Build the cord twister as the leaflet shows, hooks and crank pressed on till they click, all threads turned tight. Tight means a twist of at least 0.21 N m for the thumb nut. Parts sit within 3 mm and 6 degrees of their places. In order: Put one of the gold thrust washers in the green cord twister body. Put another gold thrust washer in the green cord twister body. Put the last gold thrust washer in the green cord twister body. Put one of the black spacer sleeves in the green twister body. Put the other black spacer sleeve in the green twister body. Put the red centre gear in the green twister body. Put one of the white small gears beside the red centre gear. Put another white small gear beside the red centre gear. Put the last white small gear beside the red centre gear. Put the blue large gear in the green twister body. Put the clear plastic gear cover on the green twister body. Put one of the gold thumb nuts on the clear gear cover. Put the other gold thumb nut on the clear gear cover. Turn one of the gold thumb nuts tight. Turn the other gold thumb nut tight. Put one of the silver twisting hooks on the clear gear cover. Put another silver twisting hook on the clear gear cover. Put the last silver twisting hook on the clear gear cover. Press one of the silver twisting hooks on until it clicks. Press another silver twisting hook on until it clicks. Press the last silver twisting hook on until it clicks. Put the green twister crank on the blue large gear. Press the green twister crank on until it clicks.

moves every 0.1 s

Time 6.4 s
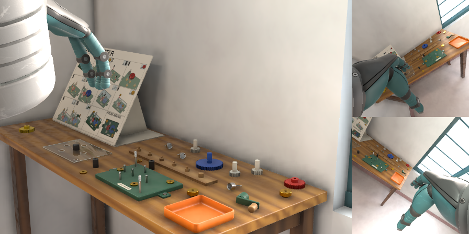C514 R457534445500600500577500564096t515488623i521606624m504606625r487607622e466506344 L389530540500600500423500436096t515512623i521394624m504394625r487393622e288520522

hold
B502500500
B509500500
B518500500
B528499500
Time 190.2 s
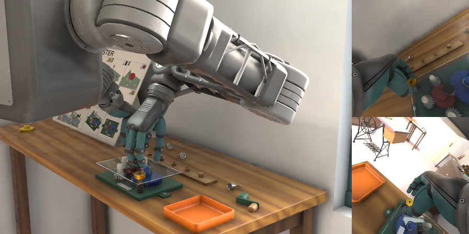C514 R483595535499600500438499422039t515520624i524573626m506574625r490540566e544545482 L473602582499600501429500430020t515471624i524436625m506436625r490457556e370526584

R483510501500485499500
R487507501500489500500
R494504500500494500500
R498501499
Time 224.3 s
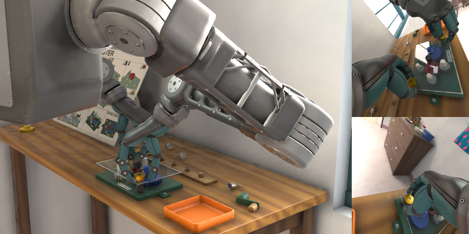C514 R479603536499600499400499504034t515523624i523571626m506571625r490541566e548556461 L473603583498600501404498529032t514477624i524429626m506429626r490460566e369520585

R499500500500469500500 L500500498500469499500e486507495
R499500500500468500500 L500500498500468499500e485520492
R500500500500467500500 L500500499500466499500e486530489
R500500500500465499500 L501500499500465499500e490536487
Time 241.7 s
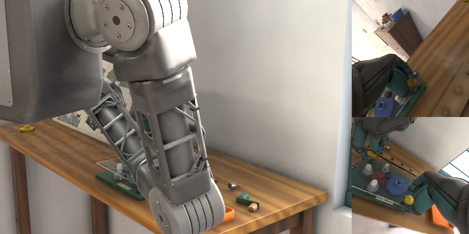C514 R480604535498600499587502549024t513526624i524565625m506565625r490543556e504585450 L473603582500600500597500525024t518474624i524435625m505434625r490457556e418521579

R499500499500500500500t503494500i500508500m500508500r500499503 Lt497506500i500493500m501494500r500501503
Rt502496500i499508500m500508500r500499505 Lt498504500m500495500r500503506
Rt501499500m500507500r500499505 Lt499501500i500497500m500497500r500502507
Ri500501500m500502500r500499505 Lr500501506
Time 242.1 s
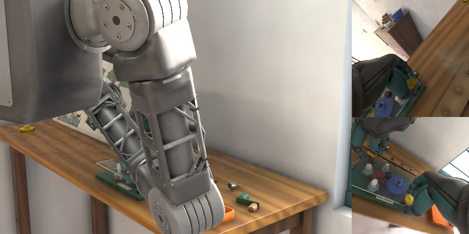C514 R479604535498600499587502549036t515522624i523573625m506573625r490542561e504585450 L473603582499600500597501525034t515478624i524429625m506429625r490459562e418521579

R501501501500484500500i500499500m500499500r500499505 L501500499500484500500r500500504
R501501501500463500500i500498500r500499504 L500501500500463500500r500500503e492508502
R501501500500448500500m500499500e556485479 L501501500500448500500
R500501500500444500500 L500500501501444500500
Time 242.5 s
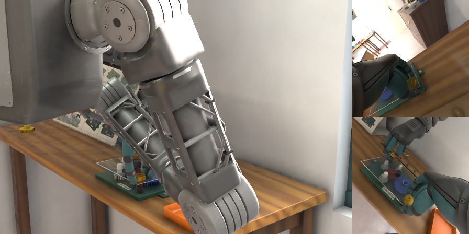C514 R480604535499600499552501586034t515522624i523571625m506572625r490540566e517583445 L473603582499600500571500570034t515477624i524429625m506429625r490459566e415524580

R499500500500443501500 L499499501500444500500
R499500499500443501500 L498500501500444499500e458507510
R499501499500443501500i501500500 L499500500500444499500
R500501499500443501500 L500500500500444499500e449500508
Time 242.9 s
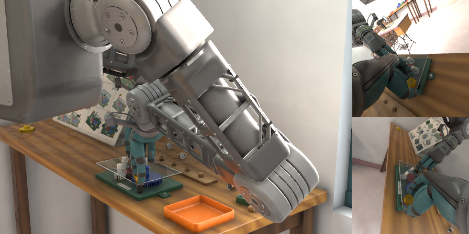C514 R480604535500600499475501597034t515522624i524571625m506572625r490540566e538571441 L473603582499600501500499600034t515477624i524429625m506429625r490459566e400527583

R500500500500444502500 L499500500500444499500
R500500500500445502500 L499500500500445499500e447495503
R500500500500445501500 L499500499500446499500
R500500500500444501500 L500499499500445499500e454486499
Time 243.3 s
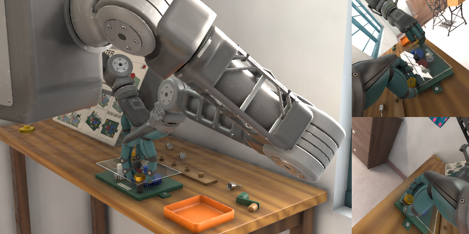C514 R480604535500600499415501552034t515522624i524571625m506571625r490540566e550558449 L473603583498600500430498572034t515477624i524429625m506429625r490459566e380525585

R499500501500450501500 L499500499501451499500e467481500
R499500501500460501500 L499499499501461499500
R499500500499467501500 L500499499500468499500
R500499499499470500500 L500500498500470499500
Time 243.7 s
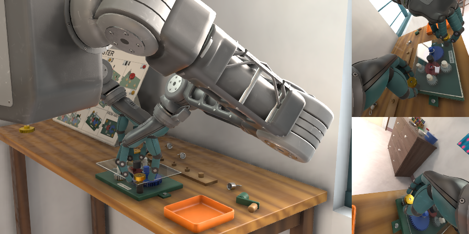C514 R479604535499600499400499499034t515522624i524571625m506571625r490540566e549555462 L473603583498600500403498524034t515477624i524429625m506429625r490459566e370519585

R499499500500470500500 L500500498500470499500e488502497
R499500500500470500500 L500500498500470499500e486516494
R500500500500470500500 L500500499500470499500e485530490
R500500500500468500500 L501500500500468499500e488535488
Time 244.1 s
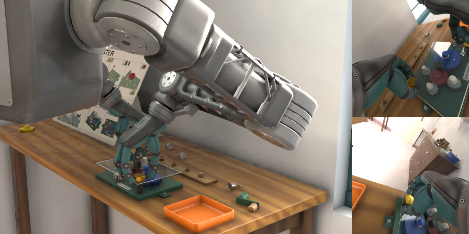C514 R479604535499600500410499457034t515522624i524571625m506571625r490540566e546553472 L473603582499600500402499483034t515477624i524429625m506429625r490459566e365523583

R500500500500461499500 L501500500500460500500e494539487
R500500500500456499500 L500499501501455500500
R500499500500468500500 L500498501501467499500
L501499501501485499500
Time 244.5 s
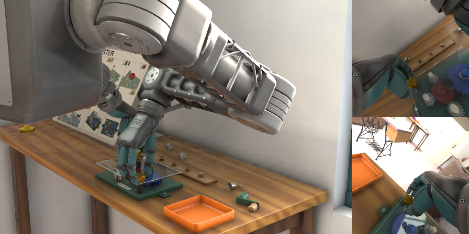C514 R479603535499600499440499420034t515522624i524571625m506571625r490540566e539550484 L472603582500600500422500438034t515477624i524429625m506429625r490459566e364536579

hold
hold
R499500501500500500500
hold
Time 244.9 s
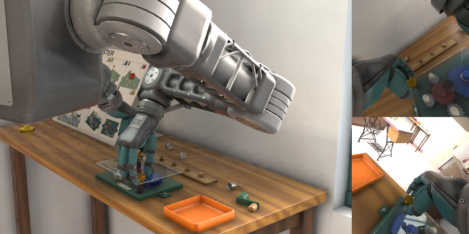C514 R479604535499600499440499420034t515522624i524571625m506571625r490540566e539549484 L473603582500600500422500437034t515477624i524429625m506429625r490459566e365536579

R500500500500504500500 L500500500500505500500
R500501500500513500500 L500500499500514500500
R500501501500517500500t500505500i499495500m500495500 L499501500500517500500t500496500i500505500m500504500
R500501501500511500500
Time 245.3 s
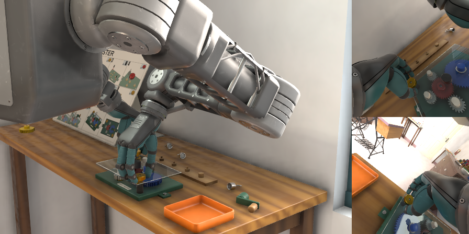C514 R479604536499600499428499430029t515524624i524568625m506569625r490540566e540551482 L472604582499600500413500451029t515475624i524431625m506431625r490459566e363535579

R500500500500504500500i500495500m500495500 L500500501500503500500i500505500m500504500
Rt500504500i500495500m500495500 L500499500t500497500i500505500m500504500
Rt500504500i500501500m500495500 Lt500497500i500506500m500504500
R500500500t500501500i500499500m500499500 Lt500497500i500501500m500505500
Rt501511497i499494498m500496498r500500499 Lt500492498i499506498m500504498r500500499
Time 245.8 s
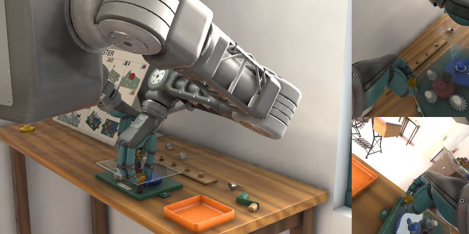C514 R479604536499600499427499431024t515527625i524566626m506565626r490540566e541551481 L473603582500600500412500452023t515473624i524435626m506435626r490459566e363534579

Rt502520494i499489497m500491496r500500497 Lt501480494i498511496m500508496r500500497
Rt502518494 Lt502477492i498513495m500510495
Rt503520493i498490497m499490496r500500497 Lt502481493i498511496m500509496r500500497
R500500500500506500500r500500497 L500500499500507500500t502480493i498513496m500510496r500500497
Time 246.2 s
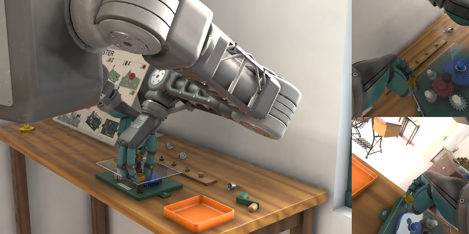C514 R479604536499600499427499432020t515529624i524564625m506564625r490540562e541551481 L472603582499600500412500452020t515471623i524436625m506436625r490459562e363534579

R500500500500520500500 L500500499500521501500t502480494e499485505
R499500500500532500500t503521493i498489497r500500497 L500500499500532501500r500500497
R499500500500537500500t505525491i498487496m500488495 L499500499499536500500t501476491i497515495m500512495
R499500500500536500500t506528489i498485495m500486494r500501497 L499501499499535500500t499473490i497517495m500512495r500499497
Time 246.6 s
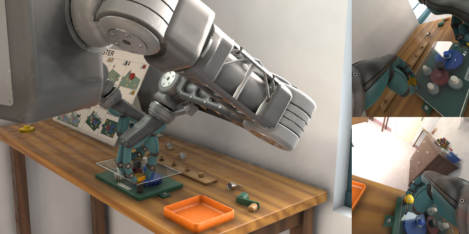C514 R479604536500600499405499468019t510530623i524564625m506564625r490540559e545553472 L473603583499600500400499493019t520470624i524436625m506437624r490459559e363528581

R500500500500534500500t508528489 L499501499499534500500t498472489i497517494m500513495
R500500500500533500500t511528490r500501498 L499501499500534500500t496473489i497518494m500512495r500499498
R500500500500535500500r500501499 L499501499500536500500t494473489r500499498
R500500501501538500500t515527489 L499500498500539501500t491473489m500510495e517515500
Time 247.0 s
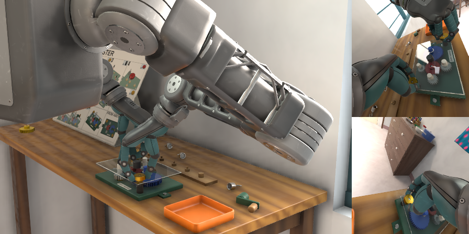C514 R479604536500600499401500516016t507532623i525563625m506562624r490542557e549556461 L473603583500600501408499539017t526469623i524435626m505439624r490458556e367526583

R500500499500538500500i496486495r499501499 L499500497499539501500
R500500498500526500500t517526489 L498500497499528500500t487474489i497519493r500499500
R499500497500512500500i496484494m499491496 L499500500500513500500e508507499
R499500497500503500500t519524491i496483494 Lt485475489i497516494m501512495
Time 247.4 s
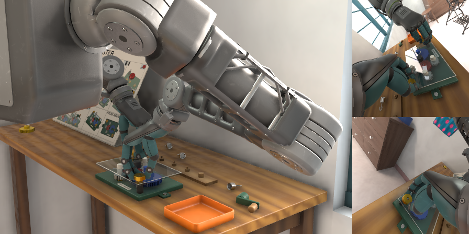C514 R480604537499600500411499545012t507534622i524564625m505557623r489543556e550557453 L473603582500600500425500566014t524467623i524439625m505437624r490457556e373531583

Lt486476489i497513495
Rt514520493i497486495m500496498 Lt491480493i498510497m500511496
Rt506507498i499494498m500499499 Lt495492498i500504499m500505498
Rt500499500i500501500m500501500 Lt500501500i501499500m499499500
Rt500497500i501503500m500503500 Lt500503500i500497500m500497500
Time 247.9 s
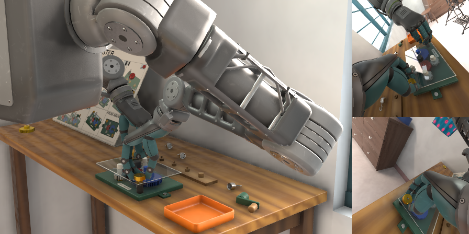C514 R480604537499600500411499545014t506533622i524566625m505558623r489543556e550557453 L473603582500600500425500566018t525469623i525438625m505435625r490457556e373532583

R498500496t501495500i500504500m500505500 L500500502t499504500i500496500m500495500
Rt505488501i500510500m501513502r500499504 Lt494510501i500489500m500490500r500502504
Rt509487502i500506500m501515502r501499505 Lt491511501i499489500m501493501r500501505
Rt508490502i500503500m501511502r500500506 Lt493507501i499493500r500501505
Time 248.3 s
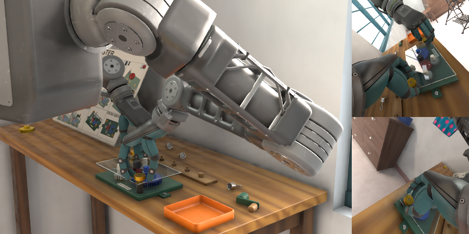C514 R479604536499600499411499545038t512520624i524574625m506573625r490542560e550557453 L473603582500600500425499566038t518479624i524426625m506426625r490458560e373531583

Rt504497501m501504501r500499505 Lt496502500i499499500m501500500r500501505
Rt501501500m501499500r500499505 Lt498499500r500501505
Lr500501504
Rm500499500r500499502 Lt499500500
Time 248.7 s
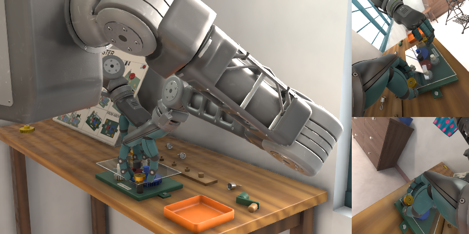C514 R479604536499600499411500545039t515520624i524574625m507573625r490540566e550557453 L473603582499600500425499566038t515480624i524427625m506427625r490459566e373531583

hold
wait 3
R500492500
R500486500
R501488500
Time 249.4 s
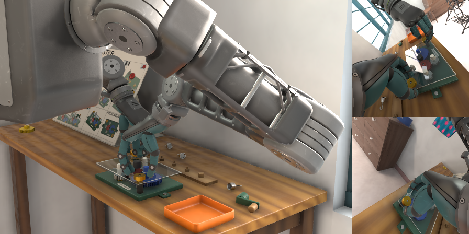C514 R479600536499600499411500545039t515520624i524574625m506573625r490540566e551556453 L473603582499600500425499566038t515480624i524427625m506427625r490459566e373531583

hold
hold
R499500500
hold
R500500500t500497501i499505501m499496498
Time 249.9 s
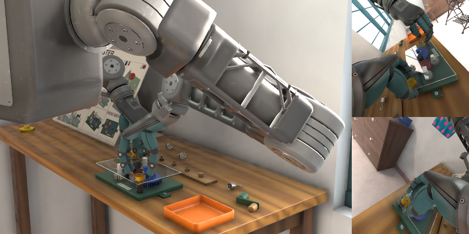C514 R479600536499600499411500545039t515520624i524574625m506573625r490540566e551556453 L473603582499600500425499566038t515480624i524427625m506427625r490459566e373531583

Rt500487502i497515502m499483488
Rt500476501i494524500m499472468
Rt500474498i493524497m500477459
Rt501481497i494517497m501489465
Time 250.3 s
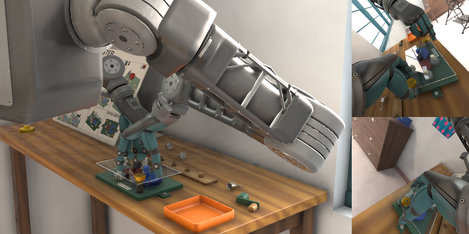C514 R479600536499600499411500545059t515497625i519597626m505545593r490540566e551556453 L473603582499600500425499566038t515480624i524427625m506427625r490459566e373531583

Rm501497485
Rm501499494
Rt500499500m500500497
Rm500501497
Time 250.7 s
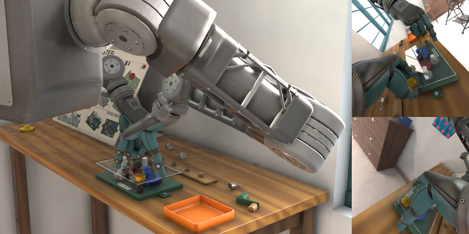C514 R479600536499600499411500545072t515487623i515605623m506543575r490540566e551556453 L473603582499600500425499566038t515480624i524427625m506427625r490459566e373531583

hold
hold
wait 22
R504493501495504504500t500505502i500494502 L498490501
R509486503490509507500t500514502i500482502 L494479504500498500500
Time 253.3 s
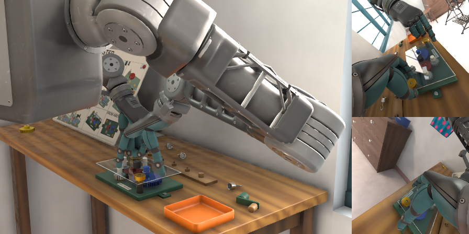C514 R480598536496600495412499548067t515491624i515602625m506544574r490540566e551556453 L472601582500600500425499566038t515480624i524427625m506427625r490459566e373531583

R513484505488512509500 L482475512500493500500
R514487505488512510500t500511500i500488500 L469479518500488500500
R518490504489511509500t500508499i500489499 L460482521500486500500
R522493504491509507500t500509499i500488500 L458483522500485500500
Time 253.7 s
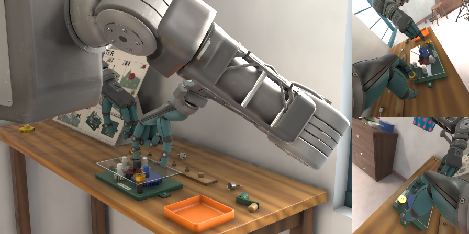C514 R486593537481596481421497562042t516506625i515582625m506544574r490540566e553554453 L459592590500600501415499553038t515480624i524427625m506427625r490459566e360526581

R527499505493506505500t500510500i500488500 L458483523499485500500e459482487
R529505506495504504500t500511500i500489500e505494497 L458483523499485500500e461481485
R529509506496504503500t500511500i500495500 L459483523500486500500
R529510506497504502500t500509500i500496500 L461485521500486500500
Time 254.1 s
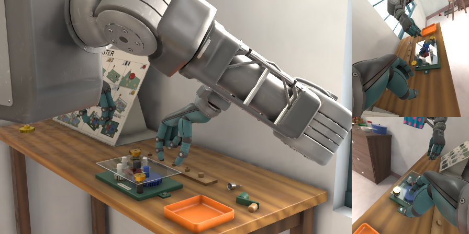C514 R497595539475594476426497567023t515519624i515571625m506544574r490540566e554552451 L443585599500600501406500534038t515480624i524427625m506427625r490459566e344519575

R529511505497503503500t499500500i500497500 L468488517500489500500
R529510505496503503500t500509498i501486497m500500498r500500498 L476491513500492500500
R529511505496503502500t500503499i500497499m500500499r501500500 L488495508500496501500
R530511505497503502500t501515497i501489497m500500498r500500499
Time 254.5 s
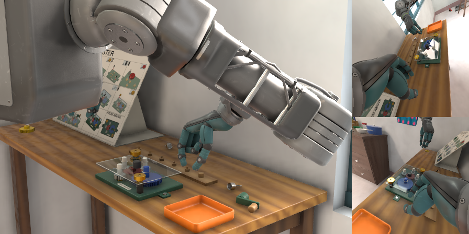C514 R509599541470591472429498570013t515525623i516563624m506544573r490540565e555552451 L434582603499600500403499524038t515480624i524427625m506427625r490459566e336515570

R529511505497503503500t500500501i499507502m500500501r500500501 L501499500500499500500
R529510505496503503500t500505500i500497500m500499500r500501500
R528510505496503502500t499494502i499508502m500500502r500500501 L499500500500500500500
R529510505497504502500
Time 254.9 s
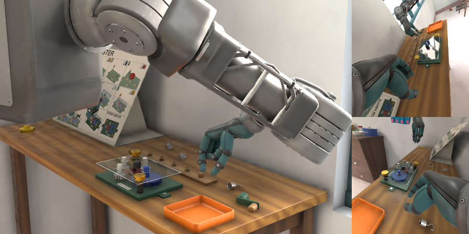C514 R521603543465588469432499573012t515528624i516565625m506543574r490540566e554552453 L434582603500600500403499524038t515480624i524427625m506427625r490459566e336515570

R530511505497504502500
R529511505497503502500
R527510506497503502500
R524509505497503502500
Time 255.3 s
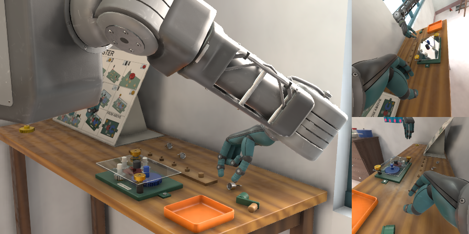C514 R532608545460586467436499577016t515525625i515568626m506544575r490540566e553552457 L434582603500600500403499524038t515480624i524427625m506427625r490459566e336515570

R515505502
hold
R500500500
hold
R500501501
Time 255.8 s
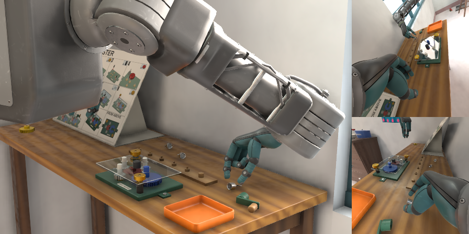C514 R535608545459585467437500577016t515525625i515568626m506544575r490540566e552552459 L434582603500600500403499524038t515480624i524427625m506427625r490459566e336515570

R499507503
R497513505
R497516504 L500500500
R498514502
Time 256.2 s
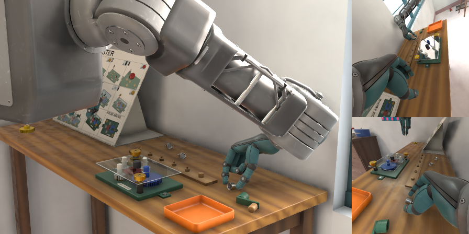C514 R534613547459585467437500577016t515525625i515568626m506544575r490540566e551553462 L434582603499600500403499524038t515480624i524427625m506427625r490459566e336515570

hold
R500503500
hold
Rt499507500i500495500
hold
